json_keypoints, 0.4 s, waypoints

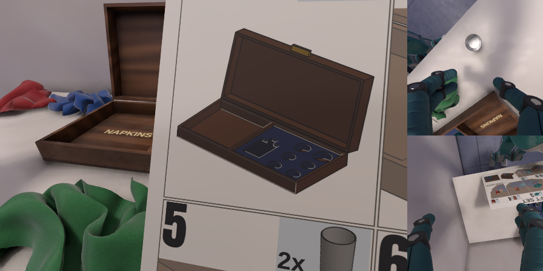R 310 -393 476, 0 0 -100, 0 100 0, 126, tips 0 -75 146, 12 74 147, -12 74 147. L 252 382 134, 0 0 -100, 61 79 0, 57, tips 0 38 146, 12 -37 147, -12 -37 146. Base. Head 17 29. Camera 195 27 204, 84 26 -48, 30 -96 0
{"right": {"points": [310.1, -393.2, 595.6, 310.2, -466.3, 475.6, 310.4, -320.2, 475.6], "thumb": [0.0, -74.9, 145.6], "index": [11.5, 73.6, 146.7], "middle": [-11.5, 73.6, 146.7]}, "left": {"points": [252.0, 381.6, 254.4, 275.7, 412.2, 134.5, 228.2, 351.1, 134.4], "thumb": [0.0, 37.8, 145.6], "index": [11.5, -36.7, 146.6], "middle": [-11.5, -36.5, 146.2]}, "base": [0.0, 0.0, 0.000], "head": [0.301, 0.498]}

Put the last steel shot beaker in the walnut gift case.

{"right": {"points": [309.4, -393.0, 595.0, 309.5, -466.1, 475.1, 309.6, -320.0, 474.9]}, "left": {"points": [206.2, 414.5, 229.4, 229.1, 444.6, 109.2, 181.3, 383.9, 109.7], "thumb": [0.0, 37.7, 145.6], "index": [11.5, -37.1, 146.7], "middle": [-11.5, -36.9, 146.2]}, "base": [-0.2, 0.3, 0.000], "head": [0.299, 0.497]}
